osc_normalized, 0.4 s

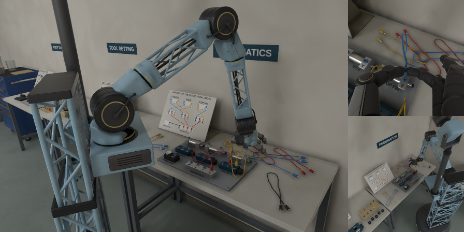R 741 235 108, 38 55 -74, 82 -58 0, 5, tips 0 -16 158, 30 94 176, 0 12 161, -30 94 176. Camera 58 -880 795, 23 90 -37, 96 -27 -6

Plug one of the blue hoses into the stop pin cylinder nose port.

[0.001, -0.001, -0.044, 0.000, 0.000, 0.000, 1.00, 0.000, -0.039, 0.027, 0.000, -0.018, 0.009, 0.000, 0.066, 0.050, 0.000, -0.015, 0.003]
